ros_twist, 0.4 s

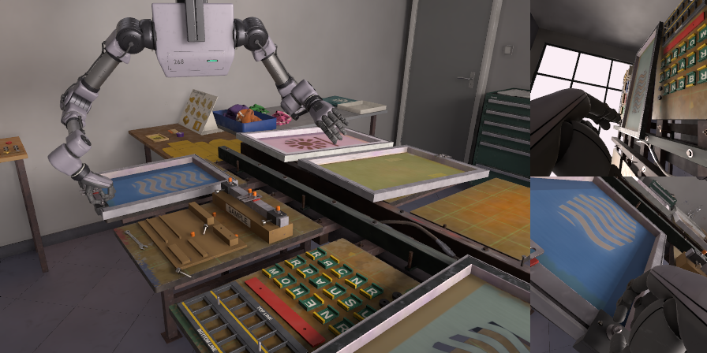R 213 -376 38, 2 0 -100, -38 93 -1, 4, tips 15 33 108, 22 60 110, 5 43 74, -11 40 66, -27 37 59. L 427 413 282, 42 53 -74, -90 36 -26, 96, tips 15 12 123, 26 -105 124, 5 -106 125, -16 -106 122, -40 -102 103. Base. Camera 1662 -145 668, -90 23 -36, 25 97 0

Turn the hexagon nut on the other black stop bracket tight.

right_twist: {linear: {x: -0.003, y: 0.001, z: 0.000}, angular: {x: 0.02, y: 0.00, z: 0.47}}
right_gripper: {position: 0.004}
right_thumb: {thumb_x: 0.000, thumb_y: 0.000, thumb_z: 0.000}
right_index: {index_x: 0.000, index_y: 0.000, index_z: 0.000}
right_middle: {middle_x: 0.000, middle_y: 0.000, middle_z: 0.000}
right_ring: {ring_x: 0.000, ring_y: 0.000, ring_z: 0.000}
right_little: {little_x: 0.000, little_y: 0.000, little_z: 0.000}
left_twist: {linear: {x: 0.000, y: 0.000, z: 0.000}, angular: {x: 0.00, y: 0.00, z: 0.00}}
left_gripper: {position: 0.096}
left_thumb: {thumb_x: 0.000, thumb_y: 0.000, thumb_z: 0.000}
left_index: {index_x: 0.000, index_y: 0.000, index_z: 0.000}
left_middle: {middle_x: 0.000, middle_y: 0.000, middle_z: 0.000}
left_ring: {ring_x: 0.000, ring_y: 0.000, ring_z: 0.000}
left_little: {little_x: 0.000, little_y: 0.000, little_z: 0.000}
cmd_vel: {linear: {x: 0.000, y: 0.000}, angular: {z: 0.000}}
